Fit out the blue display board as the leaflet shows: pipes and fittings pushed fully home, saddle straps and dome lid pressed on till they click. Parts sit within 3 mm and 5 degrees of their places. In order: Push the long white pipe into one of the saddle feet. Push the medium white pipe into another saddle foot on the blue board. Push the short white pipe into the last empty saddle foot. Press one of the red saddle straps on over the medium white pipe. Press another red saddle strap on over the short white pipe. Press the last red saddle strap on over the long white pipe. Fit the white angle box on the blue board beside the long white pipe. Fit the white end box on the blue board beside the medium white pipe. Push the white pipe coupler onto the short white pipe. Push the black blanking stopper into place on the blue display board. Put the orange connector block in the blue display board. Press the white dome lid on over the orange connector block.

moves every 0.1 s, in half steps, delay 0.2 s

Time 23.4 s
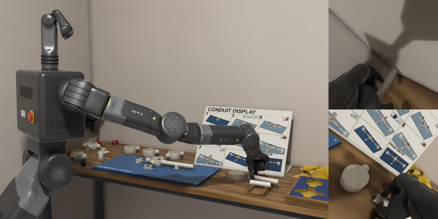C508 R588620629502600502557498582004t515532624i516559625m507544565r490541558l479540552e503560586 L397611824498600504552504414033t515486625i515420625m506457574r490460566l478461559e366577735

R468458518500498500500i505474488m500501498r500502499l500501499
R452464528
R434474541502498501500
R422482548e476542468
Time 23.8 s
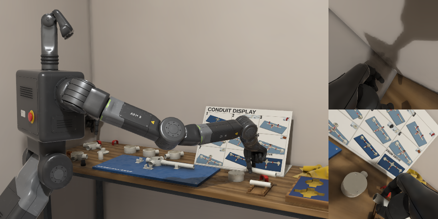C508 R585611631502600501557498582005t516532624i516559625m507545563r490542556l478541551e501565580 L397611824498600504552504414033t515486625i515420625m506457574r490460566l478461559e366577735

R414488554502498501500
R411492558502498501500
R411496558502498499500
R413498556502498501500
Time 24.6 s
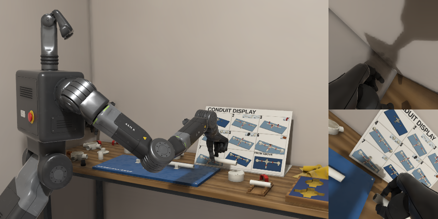C508 R548607656503600503555495583005t516532624i516559625m507545562r490543556l478542551e489584575 L397611824498600504552504414033t515486625i515420625m506457574r490460566l478461559e366577736

R411498556502498501500
R413498556
R411498556500498500500
R414498552500498500500
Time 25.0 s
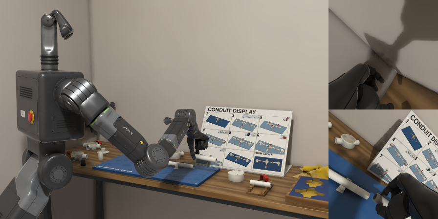C508 R531607668503600504555495584005t516532624i516559625m507545562r490543556l478542551e485588579 L397611824498600504552504414033t515486625i515420625m506457574r490460566l478461559e366577736

R414498554
R413498556502498501500
R414498554
R412498554501498498500e491496539
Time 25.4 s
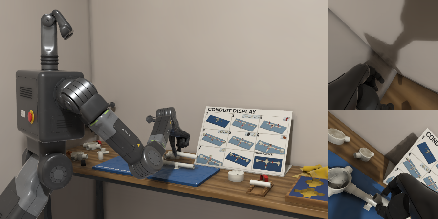C508 R509607682503600504554494584005t516532624i516559625m507545562r490543556l478542551e478593591 L397611824498600504552504414033t515486625i515420625m506457574r490460566l478461559e366577736

R414496554e510478536
R414496554502498501500e498486545
R414500554502498501500e474500555
R414500554e463504558
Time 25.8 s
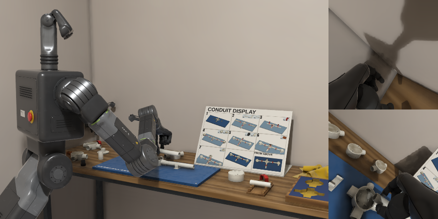C508 R490607695504600505553493585005t516532624i516559625m507545562r490543556l478542551e477591600 L397611824498600504552504414033t515486625i515420625m506457574r490460566l478461559e366576735

R412500554502498501500e458502559
R414504552502498499500e459500557
R422510548502498499500e476488549
R432514543e494478544
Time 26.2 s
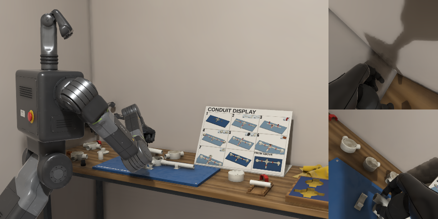C508 R471608708504600506552493585005t516532624i516559625m507545562r490543556l478542551e468591613 L397611824498600504552504414033t515486625i515420625m506457574r490460566l478461559e366577735

R448518531e501476532
R465518519502498501500e504482522
R483512510e507486512
R494510500e509490507
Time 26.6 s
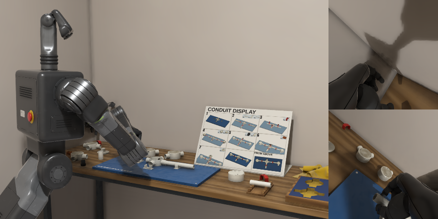C508 R457612717505600507551492586005t516532624i516559625m507545562r490543556l478542551e468587620 L397611824498600504552504414033t515486625i515420625m506457574r490460566l478461559e366576735

hold
hold
R499498498500500500500
hold
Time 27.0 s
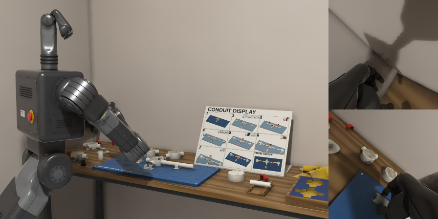C508 R456614718505600507550491586005t516532624i516559625m507545562r490543556l478542551e469586620 L397611824498600504552504414033t515486625i515420625m506457574r490460566l478461559e366577735

hold
R501502496499502498500e503494505
R501506496497502495500e506488508
R501512496496504493500e505488512
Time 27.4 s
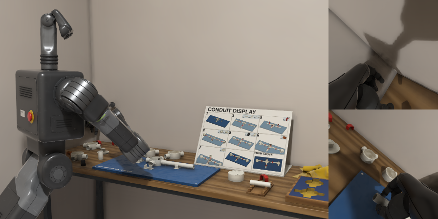C508 R456614718505600507551491586005t516532624i516559625m507545562r490543556l478542551e469586620 L397611824498600504552504414033t515486625i515420625m506457574r490460566l478461559e366577735

R501516496496504491500e503490511
R499520496498502493500e502492507
R501518496e505492504
R505516495e508492502
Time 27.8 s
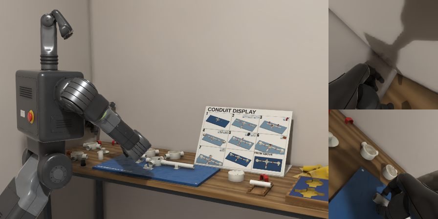C508 R456618717511599504552491585005t516532624i516559625m507545562r490543556l478542551e470583622 L397611824498600504552504414033t515486625i515420625m506457574r490460566l478461559e366576735

R505512495e510492501
R506506493e510490501
R509500492e512488501
R510496493e516486501
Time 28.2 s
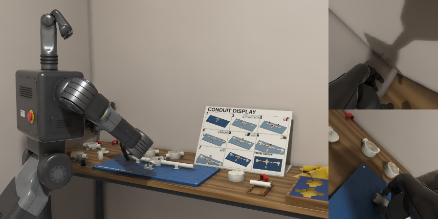C508 R457621717511599504552491585005t516532624i516559625m507545562r490543556l478542551e472582622 L397611824498600504552504414033t515486625i515420625m506457574r490460566l478461559e366577735

R511498491e517486499
R513496489
R514498487
R513498489
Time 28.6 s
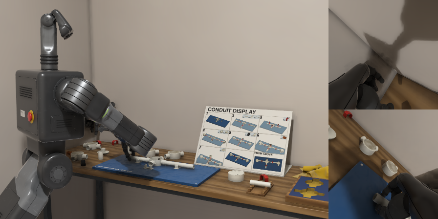C508 R460621716512599504552491585005t516532624i516559625m507545562r490543556l478542551e476579621 L397611824498600504552504414033t515486625i515420625m506457574r490460566l478461559e366577735

R509498492
hold
Rt502524491r499500500
hold
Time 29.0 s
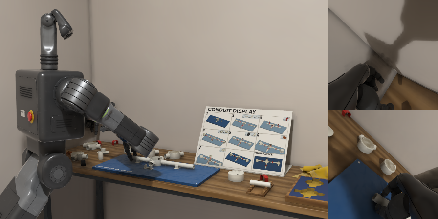C508 R462621714511599504552491585005t516532624i516559625m507545562r490543556l478542551e478579619 L396611824498600504552504414033t515486625i515420625m506457574r490460566l478461559e366576735

hold
R503498497t501512496i502486495 L507494490
R500496500t500501500i500499500r501500500 L514490479500504500500
R498496499t500499500i500501500 L526486466500508500500e490510493
R498496499t500499500i500502500 L538484455500510500500
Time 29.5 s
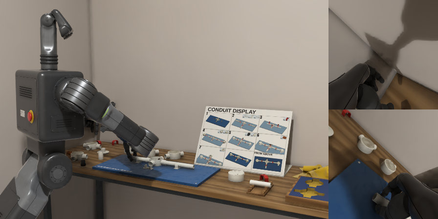C508 R462621714511599504552491585007t516531624i516560626m507545562r490543556l478542551e478579619 L398610822498600504551504414033t515486625i515420625m506457574r490460566l478461559e366577735

R498496499t500499499i500502499 L552482440500514500500
Rt501498500i500502500 L562482430500516500500
R499490498t500493500i499508500m500499504r499500503l500499503 L563484426500516500500
R499482498t499494500i499507500m500499506r499499504 L565484425500518500500
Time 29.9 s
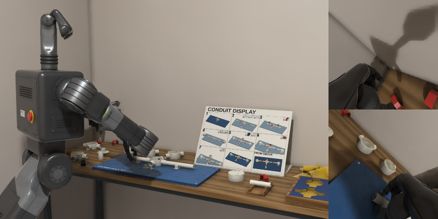C508 R461621715511599504552491585010t516529624i516563625m507545562r491543556l478542551e477579619 L409607810499600505542505409033t515486625i515420625m506457574r490460566l478461559e366582731

R499468498t499497501i499505500r500498507l501498506 L565486425500518500500
R501456498m499500506l500499503 L565486427498516499500e520512487
R501440498m499500506r500500503l500500503 L555486437498514499500
R499432498m500500502r500500502l500500502e512470518 L546486449500512500500
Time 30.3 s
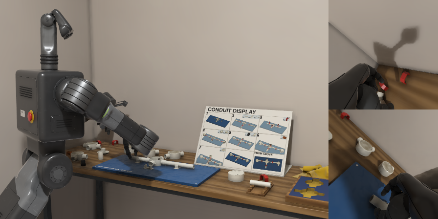C508 R461615715511599504552491585018t515524625i515570626m507544569r490541562l478540556e479577620 L423604794499600505530505405033t515486625i515420625m506457574r490460566l478461559e369586727

R498432499m500500502r500500502e511468520 L531490463500510500500
R498438499m500500502r500499503 L519492476
R499456498m500500502l501500501 L508494488
R501470498m500500502
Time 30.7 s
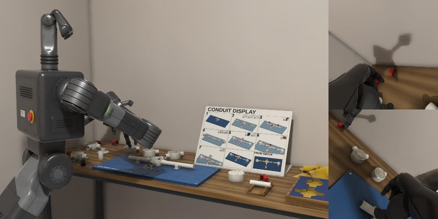C508 R461602715511599504552491585018t515524625i515570626m506544572r490541565l478540558e481572623 L430603787499600505523505403033t515486625i515420625m506457574r490460566l478461559e372587726

R501486496
R501494498500502500500l500499501 L501498498
hold
hold
